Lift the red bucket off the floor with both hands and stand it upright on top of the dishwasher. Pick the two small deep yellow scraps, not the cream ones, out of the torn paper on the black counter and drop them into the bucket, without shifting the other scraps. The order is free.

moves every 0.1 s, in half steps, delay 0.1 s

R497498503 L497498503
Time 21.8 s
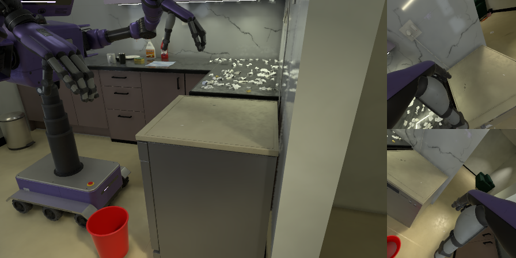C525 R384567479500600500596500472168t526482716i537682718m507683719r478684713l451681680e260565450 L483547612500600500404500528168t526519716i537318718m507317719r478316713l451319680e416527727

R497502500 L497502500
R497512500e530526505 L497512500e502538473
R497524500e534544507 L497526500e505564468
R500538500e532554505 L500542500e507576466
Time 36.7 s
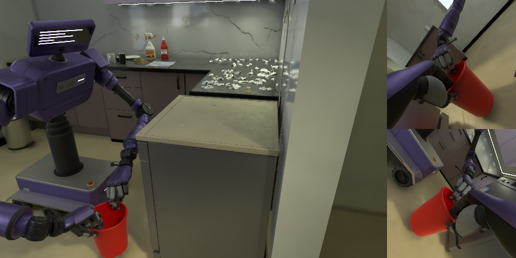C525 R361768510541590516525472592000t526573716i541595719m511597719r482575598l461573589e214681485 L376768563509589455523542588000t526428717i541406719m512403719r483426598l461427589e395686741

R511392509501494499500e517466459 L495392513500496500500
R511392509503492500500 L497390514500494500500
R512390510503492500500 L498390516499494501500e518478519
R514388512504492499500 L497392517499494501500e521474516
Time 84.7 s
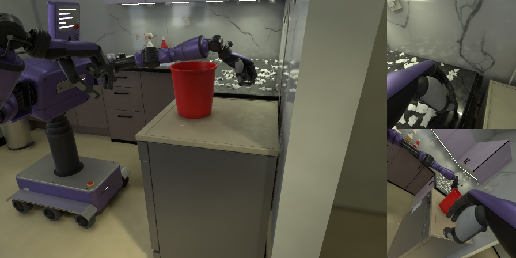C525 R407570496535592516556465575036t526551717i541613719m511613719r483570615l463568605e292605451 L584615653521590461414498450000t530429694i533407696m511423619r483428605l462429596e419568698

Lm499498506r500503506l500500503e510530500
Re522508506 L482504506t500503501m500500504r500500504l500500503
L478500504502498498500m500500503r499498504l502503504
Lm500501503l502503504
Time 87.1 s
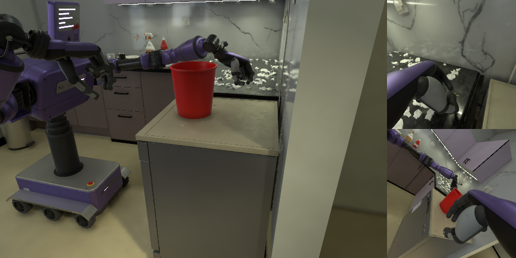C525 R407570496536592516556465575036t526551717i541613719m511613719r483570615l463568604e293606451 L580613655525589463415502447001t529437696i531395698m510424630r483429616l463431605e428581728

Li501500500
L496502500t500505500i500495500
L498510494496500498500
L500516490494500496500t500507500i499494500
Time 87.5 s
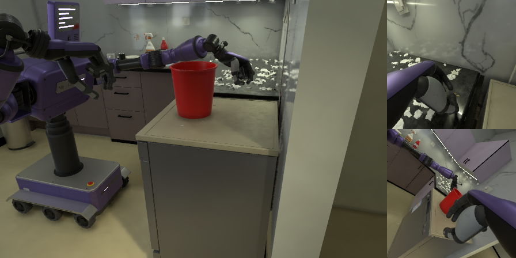C525 R407570496536592516556465575036t526551717i541613719m511613719r483570615l463568604e293606451 L580613655525589463415502447006t529440696i531392698m510424630r483429616l463431605e428581728

L504520490
L504522490t500506500i499495500
L498520490500500500500
L496518496t500504500i499495500
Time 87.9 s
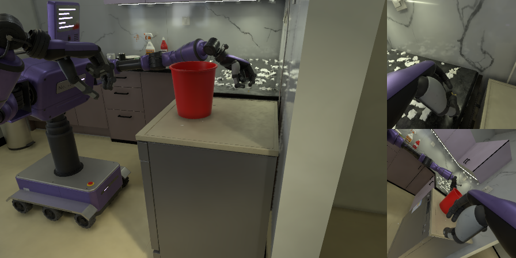C525 R407570496536592516556465575036t526551717i541613719m511613719r483570615l463568604e293606451 L582618652526588461415502447017t529448696i530385698m510424630r483429616l463431605e428584726

L496512498t500504500
L496506500500500500500m501500500
L494498500t500501500i499499499
hold
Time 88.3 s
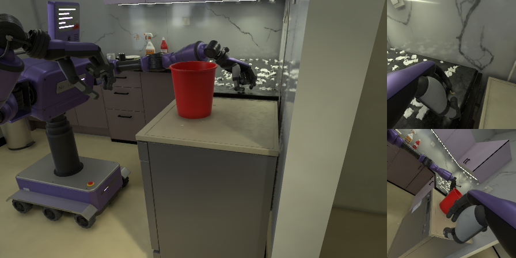C525 R407570496536592516556465575036t526551717i541613719m511613719r483570615l463568604e293606451 L582621652526588461415502447022t529452696i530382698m511424630r483429616l463431605e428584724

Li499500500
hold
hold
L500504504t500499500
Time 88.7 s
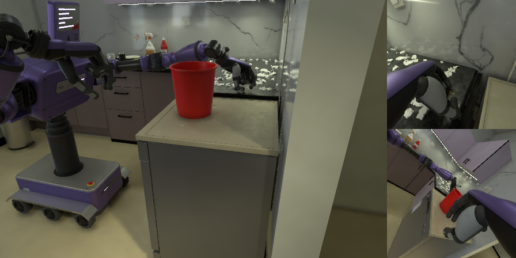C525 R407570496536592516556465575036t526551717i541613719m511613719r483570615l463568604e293606451 L582621651526588461415502447022t529451696i529382698m511424630r483429616l463431605e428585725

L504510506t500498499i500500499l500500499
L500512504t501494499i501504498m500500497r500500497l500500497
L496510502t501494500i501505500m500500501r499500500l500501500
L492504502t500492501i501508501r500500501
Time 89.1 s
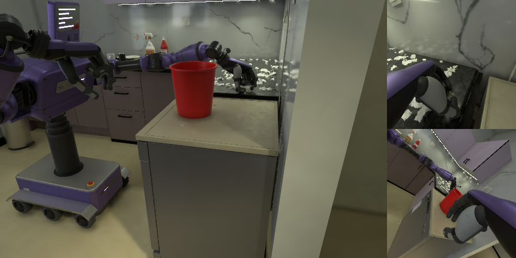C525 R407570496536592516556465575036t526551717i541613719m511613719r483570615l463568604e293606451 L584623652525589461415501448017t529447695i529384697m511424628r483430614l462431603e428585722

Lt500499501i500501501m500500502
L492502504t499500500i500502500l501500500
Lt500501500i500503500
Lt500499500
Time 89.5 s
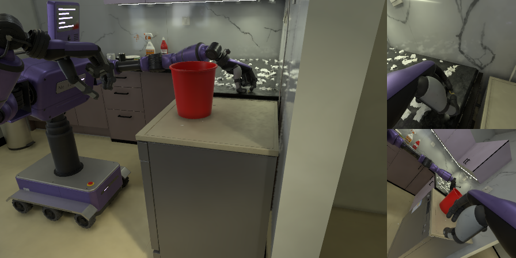C525 R407570496536592516556465575036t526551717i541613719m511613719r483570615l463568604e292606451 L584623652526588461415502447011t530444695i530388698m511424630r483430616l463432604e428585722

L490502502t500497500i500504500
Li500504500
Li500504500
Lt499498500i500504500
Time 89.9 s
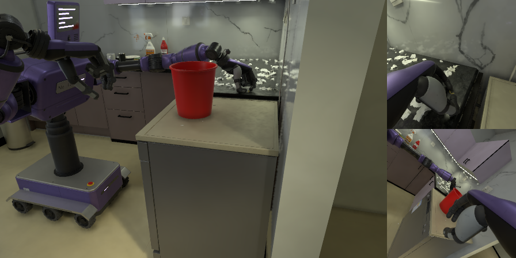C525 R407570496536592516556465575036t526551717i541613719m511613719r483570615l463568604e293606451 L584623652526588461415502447007t530441695i530392698m511424630r483430616l463432604e428586723

Li500504500
Lt499498500i500505500
Lt500497500i501505500
Li501505500
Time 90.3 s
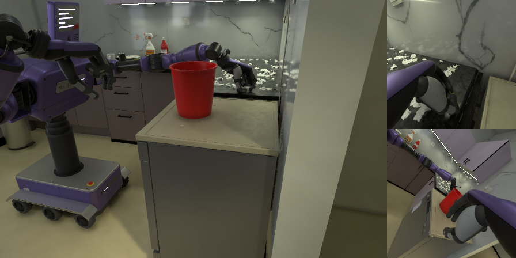C525 R407570496536592516556465575036t526551717i541613719m511613719r483570615l463568604e293606451 L584623652526588461415502447003t530440695i531397698m511424630r483430616l463432604e428585723

Lt500497500i501505500
Lt499497500i500505500
Lt499497500i500505500
Lt499497500i500505500
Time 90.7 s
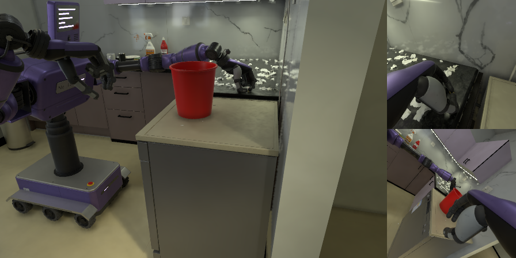C525 R407570496536592516556465575036t526551717i541613719m511613719r483570615l463568604e293606451 L584623652526588461415502447000t530436695i531403698m511424630r483430616l463432604e428585723

Lt499496500i500505500
L486500504504504502500
L480500504508508504500t499496500
L472500504510512506500t500496500i501505499
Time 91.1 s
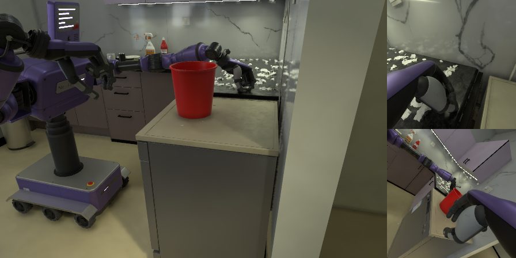C525 R407570496536592516556465575036t526551717i541613719m511613719r483570615l463568604e293606451 L583623652524589463414502449000t530432695i532407698m511424630r483430616l463432604e428585722

L466500504514514506500t500496500
L462500506518518508500t500496500
L458500505520524510500t499495500
L454500505522526510500
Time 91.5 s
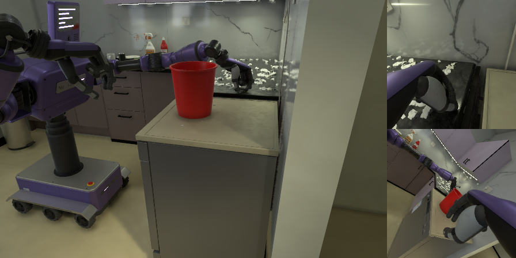C525 R407570496536592516556465575036t526551717i541613719m511613719r483570615l463568604e293606451 L576623653514595473407503462000t529430696i532408699m511424630r483430616l463432604e428583723

L452500505524526510500t500494499
L452500503526526508500t501495497i501506497m500500499r500500499l500500499
L450500503526528508500t501489495i502512494m500500495r500500495l501499496
L450500505524530506500t502484492i503517491m500501494l501499495
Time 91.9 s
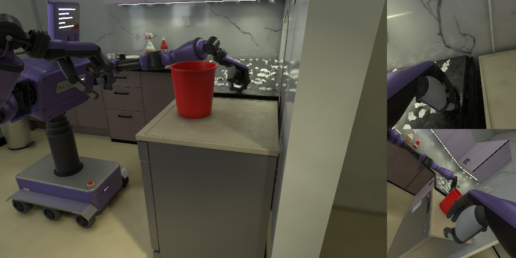C525 R407570496536592516556465575036t526551717i541613719m511613719r483570615l463568604e293606451 L568623654507599487402504479000t529429696i532408699m511424629r483430615l463432604e428582725

L452500505522530506500m500500494r500500495l502499496e496500490
L452500503514532504500m500500494r500500495l501499496e504504512
L448500507504532506500m500500494r500499495l501499496
L446502513498534508500m500500495r500499495l500499496
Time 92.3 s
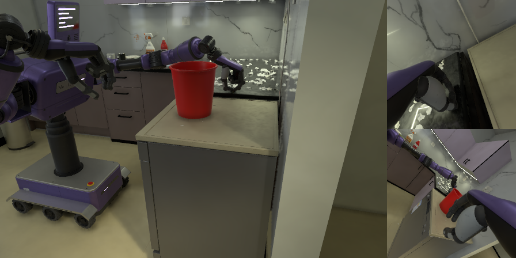C525 R407570496536592516556465575036t526551717i541613719m511613719r483570615l463568604e292606451 L558623656506600501400506501000t529428696i532409698m512424621r483430608l463430598e429583735

L428502519498544508500m500500495l500499496
L404502527498554508500r500499495
L380502535498560508500
L351502542498562508500m500500495
L496498504500500500500e498506466
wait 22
Lm500500495
hold
Ll500499496
hold
hold
hold
hold
Lm500500495
hold
hold
Lm500500495r499499495l500499496
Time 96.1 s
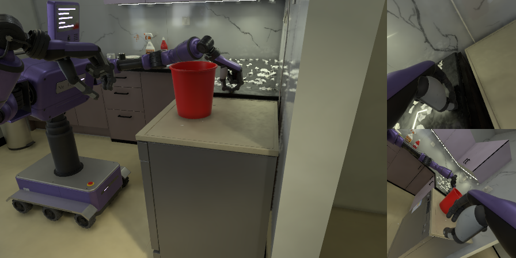C525 R407571497535592517556465575036t526551717i541613719m511613719r483570615l463568604e292606451 L558623656506600501400506501000t529428696i532409698m512424617r483429604l463429594e429583735

Lm500499495r499499495l500499496
L494498500500504500500t502486494i502514492m500499495
L492496500500510500500t502488495i502512494m500499496r500498497l500499497
L490496504498512502500t502487494i503513493m500498498r500497498l500499499
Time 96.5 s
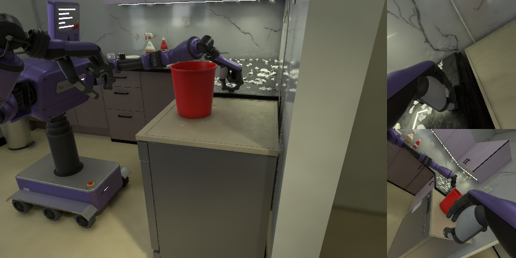C525 R407570496536592516556465575036t526551717i541613719m511613719r483570615l463568604e293606451 L558623656506600501400506503000t529428696i532409698m512423611r483428599l462428590e429583737

L486498506498514502500t502485494i503515492
L478500506498514502500t502485493i503516491r499498499
L474502508498514504500t501492497i501507496m500501503r499500502l501501502
L470502510498514504500m499502505r500501504l502501503
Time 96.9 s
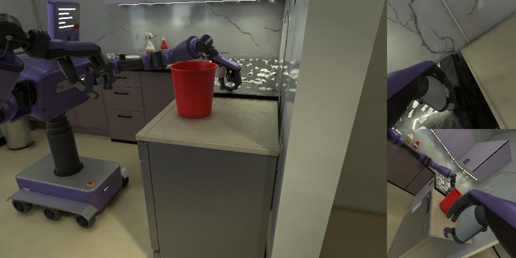C525 R407570496536592517556465575036t526551717i541613719m511613719r483570615l463568604e293606451 L554622657506600500401506513000t529428696i533409699m512421610r482425598l461427589e429585744

L466500512500514504500t501494498i500505497m500500498r500498498l500499499
R498500502 L460498512500516504500t500497498i500503498m500499495r500499496l500499497
L460498512498516506500t500500499i500500499m500499498r500499498l500500499
L460500514498512508500m500501507r500502505l501502505
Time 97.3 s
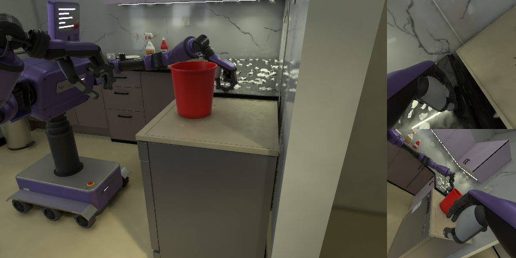C525 R407570496536592517556465575036t526551717i541613719m511613719r483570615l463568604e293606451 L547622659506600500403506524000t529429696i532407699m512421608r483425597l461427588e429589755

L460500514t501498499i501501499m500502509r500502507l501503506e500510506
L458498511m500501507r500502506l501502505e500504506
L458498511
L458498513i500502499m500500502
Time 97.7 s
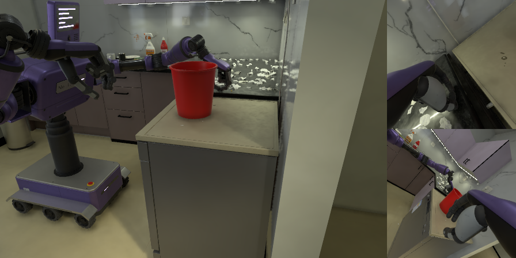C525 R407570496536592517556465575036t526551717i541613719m511613719r483570615l463568604e292606451 L538623661505600499404505528000t529429696i533406698m511423618r483428605l462430595e428591764

L458500513
L458498511
L458498511
L458498513
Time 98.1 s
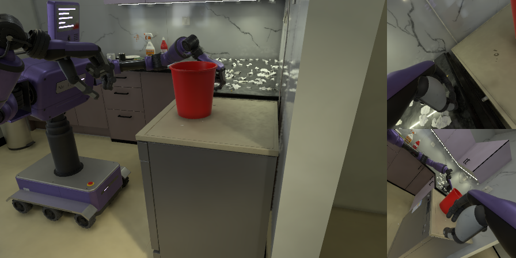C525 R407570496536592517556465575036t526551717i541613719m511613719r483570615l463568604e293606451 L529623664505600498404505528000t529429696i532406698m512423619r483428605l462430595e426593771

L460498514
L458498511t500499499l501500501e500502502
L458498513
L458498513502500504500
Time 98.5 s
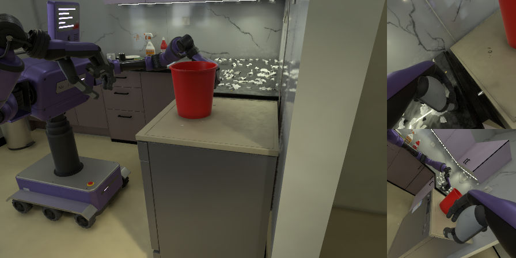C525 R407570496536592517556465575036t526551717i541613719m511613719r483570615l463568604e293606451 L520623666504600498404505528000t529429695i532406698m512423619r483428605l462430596e424593778

L458498513
L458500511
L458500511
L460498512
